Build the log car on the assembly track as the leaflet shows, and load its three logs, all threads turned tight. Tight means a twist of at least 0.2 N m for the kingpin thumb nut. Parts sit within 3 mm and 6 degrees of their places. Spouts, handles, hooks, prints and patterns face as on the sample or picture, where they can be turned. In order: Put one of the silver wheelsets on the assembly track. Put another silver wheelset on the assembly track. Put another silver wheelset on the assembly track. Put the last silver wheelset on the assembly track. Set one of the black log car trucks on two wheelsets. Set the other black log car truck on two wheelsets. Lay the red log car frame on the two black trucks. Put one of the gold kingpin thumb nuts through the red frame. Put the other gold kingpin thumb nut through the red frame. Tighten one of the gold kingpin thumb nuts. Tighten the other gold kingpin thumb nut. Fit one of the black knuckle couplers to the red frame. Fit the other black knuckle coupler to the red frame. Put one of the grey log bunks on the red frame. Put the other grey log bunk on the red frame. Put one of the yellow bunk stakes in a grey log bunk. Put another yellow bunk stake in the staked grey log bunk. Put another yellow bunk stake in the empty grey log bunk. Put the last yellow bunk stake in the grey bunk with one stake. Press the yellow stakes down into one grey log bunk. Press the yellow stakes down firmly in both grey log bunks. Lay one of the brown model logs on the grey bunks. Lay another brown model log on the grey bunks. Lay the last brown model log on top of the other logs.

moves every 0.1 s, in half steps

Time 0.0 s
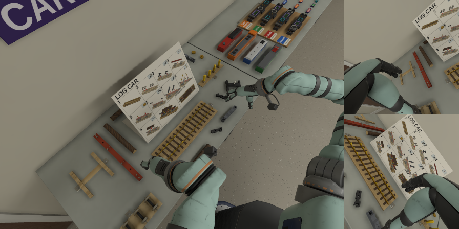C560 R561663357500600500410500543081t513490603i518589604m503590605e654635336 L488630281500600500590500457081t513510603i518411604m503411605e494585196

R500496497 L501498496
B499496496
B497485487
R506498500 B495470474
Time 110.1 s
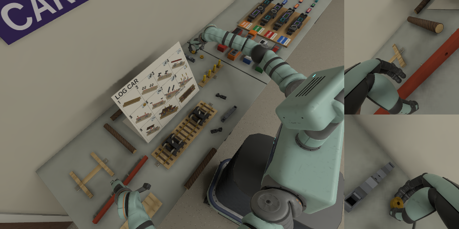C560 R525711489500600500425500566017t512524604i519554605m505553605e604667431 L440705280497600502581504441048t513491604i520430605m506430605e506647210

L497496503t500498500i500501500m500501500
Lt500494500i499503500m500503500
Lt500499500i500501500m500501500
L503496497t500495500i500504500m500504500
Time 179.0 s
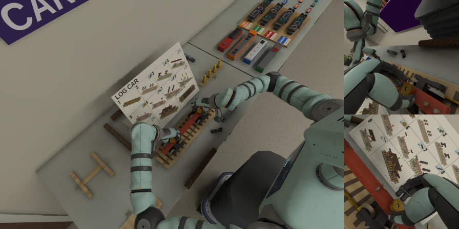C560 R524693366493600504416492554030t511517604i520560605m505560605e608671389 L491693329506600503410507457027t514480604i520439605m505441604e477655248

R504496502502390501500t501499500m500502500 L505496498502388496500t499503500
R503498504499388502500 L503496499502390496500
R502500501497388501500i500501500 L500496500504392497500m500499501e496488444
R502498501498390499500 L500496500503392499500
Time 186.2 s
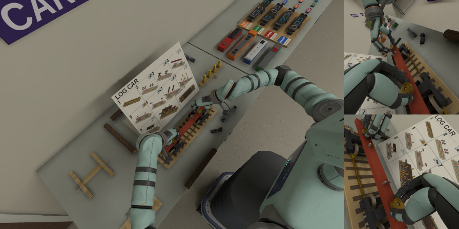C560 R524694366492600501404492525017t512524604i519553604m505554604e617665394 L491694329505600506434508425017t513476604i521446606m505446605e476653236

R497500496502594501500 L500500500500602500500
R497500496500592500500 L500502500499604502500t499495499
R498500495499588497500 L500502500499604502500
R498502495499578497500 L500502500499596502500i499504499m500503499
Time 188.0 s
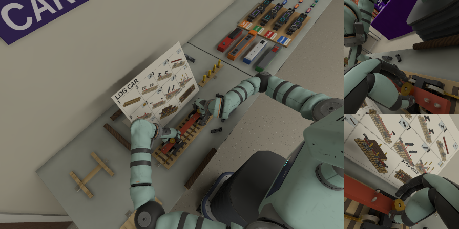C560 R523693365496600505448493585030t512518604i520560605m505562605e596667386 L491693329506600503409507460030t513482604i521439606m505440605e477653249

R486504479500458500500t501496501 L506496497504396497500e489498406
R485506481500456500500t501503501i500498501m500498501 L504496500504396497500
R490512485500468500500t500505501i500496501m500496501 L502496501502398496500i500501500
R497516492500484500500t500506500i500496500m500496500 L503498499501402498500
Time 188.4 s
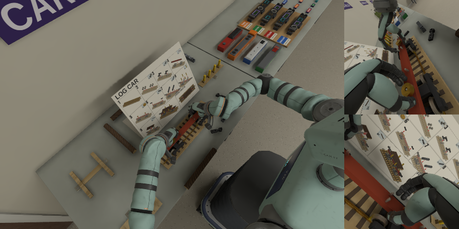C560 R520695361495600505427493568033t513517605i520562605m505563605e599670386 L491693329503600507455508411033t513483604i520437606m505438605e475650232

R499510497t500505500i500494500m500495500 L503498499503406499500
R501502498t500505500i500494500m500495500 L503498499503408499500t500497500i500504500m501503500
R503498499t500504500i500495500m500495500 L503498499500406500500t500492500i500506500m501508500
Rt500499500i500499500m500495500 L503498499498410499500t500490500i500507500m500510500
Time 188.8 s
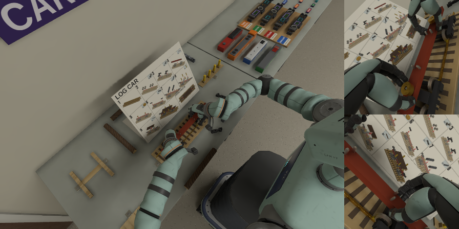C560 R519697361495600504424493565022t513522605i520556606m505557606e599671386 L491693328498600508533508406027t513481604i520441606m506441605e475649233

Rt500501499i500497499m500499499 L503498499498444499500t500496500i500507500m500505500
Rt501513497i499492498m500495498 L503500499497480501500t500501500i500504500m500501500
R501500498t502524492i498488496m500491496 Lt502490497i499506498m500505497
R502502496t503531488i498485495m499487495 Lt503479492i498510496m499510495
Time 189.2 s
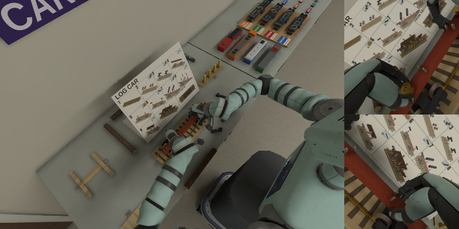C560 R519697361495600504424493565020t513523605i520555605m505555605e599671386 L491693329496600506556507417020t512478605i520445606m506445606e475650238

R502502496 L501500498498500499500t504471488i498514495m499514494
R503504499i498484495 L501498498t502480493i498510496m499510496
Lt502483494i498510497m500509497
Rm500487494 L500496500502504501500
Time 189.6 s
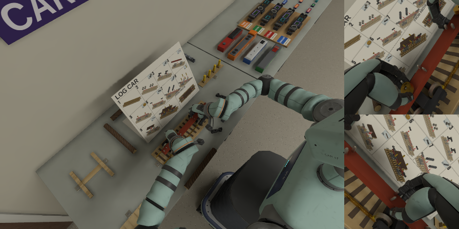C560 R519698361495600504424493565018t512524604i520555606m505555605e600671386 L491694328497600506556507417016t513475604i521446605m505446605e475650238

L500498500502526501500t502482494
R501504498 L500498500502550501500
L500498500502560501500t501479492i498512496m500510495
L500500500500560500500t501476491i498513496m500512495
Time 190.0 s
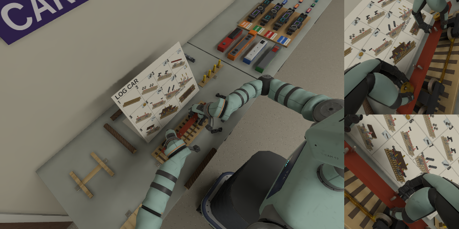C560 R519698361495600504424493565018t512524604i520555606m506555605e599671386 L491694328498600507533508406017t514475604i520446605m505446605e475649232

L500500500500556500500t502474489i498514495m499513494
L500498500500556500500
L500498500500558500500
L502500501500560500500t501481493i498510496m500509496e502512510
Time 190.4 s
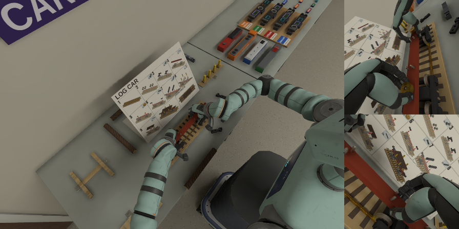C560 R519698361495600504424493565018t512524604i520555606m506555605e599671386 L491694329501600507490507401015t514475604i521446605m504447605e475647231

L502500501500562500500t500493498i499504499m501503499
L502500501500560500500t500501500i500499500m501499500
L503496499502538501500t500501500i500499500m501498500
L503494499502506501500t499501500i500498500m500498500
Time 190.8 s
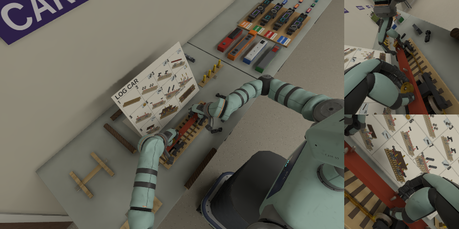C560 R519698361495600504424493565018t512524604i520554606m506555605e599671386 L491694329505600507448508415019t515477604i521445605m505445605e475650234

L502494501500458500500t499502500i500498500m500498500
L502494501501418498500t499505500i500494500m500495500
R503504499 L503494499503404499500t499507500m500494500
L503496499502404501500t499498500i499504500m501503500
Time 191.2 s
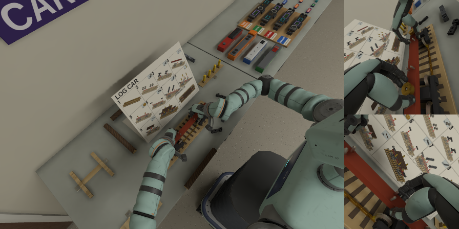C560 R519698361495600504424493565018t512524604i520555606m506555605e600671386 L491693329501600508496509400028t514481604i521440605m505440605e474646230

L502498501500402500500t499495500i499505500m501504500
L502498501498406499500t499495500i499506500
L503498499497440501500t500496500i500505500m500505500
L503500499497478501500t500501500i500501500
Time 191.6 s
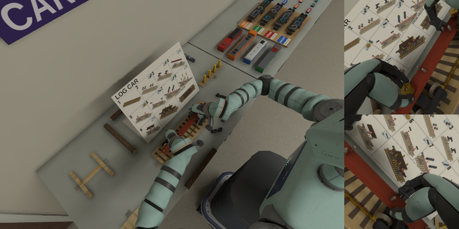C560 R519698361495600504424493565018t513524604i520555606m506555605e599671386 L491693329496600507554508416020t512478604i520445606m506444605e475648238

Lt501500500i499502499m499500500
Lt501489497i499507498m499504498
Lt502478493i498512496m499509496
Rt504529487i498484494m499488495 Lt503475491i498514495m500511495
Lt503476491i497514495
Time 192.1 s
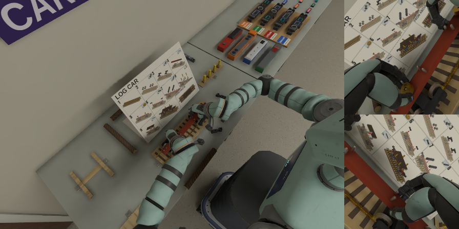C560 R519698361495600504424493565018t513524604i520555606m506555605e599671386 L492694329496600506556507417016t513475604i521446605m505447605e475648238

L498498499500504500500t503475490i497515495m500512495
L498498499502526501500
L498498499502548501500t503474489i497516494
L500500500502558501500
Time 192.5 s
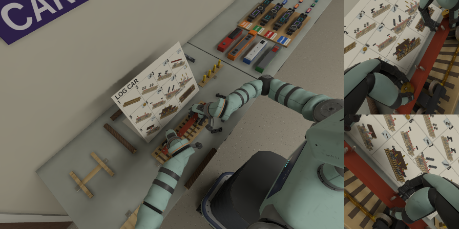C560 R519698361495600504424493565018t513524604i521555606m506555605e599671386 L491694328497600507539508408016t514475604i520446605m505447605e475648234

L500500500500558500500t501475490m500511495
L500502500498556499500t500476490i498515494m500510495
L500502500498552499500t499477491i498515495m500510496
L501502498500534500500
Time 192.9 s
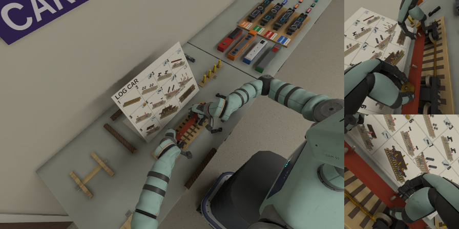C560 R519698361495600504424493565018t513524604i521554606m506555605e600671386 L491694329500600507499507400015t516475604i521446605m504448604e474645231

Lt498478491i497514495m500509496
L503502499t497479492
Lt496479492m501508496
L500498500500500500500
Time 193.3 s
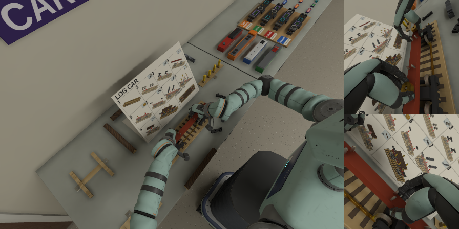C560 R519698361495600504424493565018t513524604i521555606m506555605e600671386 L491694329500600507494507400015t516475604i521446605m504448604e474645231

hold
hold
L503498499
Lt497483494i497512496m500507497
Rt505528488 Lt498493498i499505499m500503499
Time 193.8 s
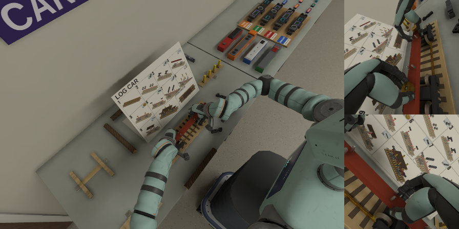C560 R519698361495600504424493565018t513524604i521554606m506555605e599671386 L491694329500600507494507400016t516475604i521446606m505447604e474645231

L503500499498502499500t500501500i500499500m499500500
Lt500501500m500499500
Lt500501500i500498500m500498500
L503500499t500502500i500498500m501498500
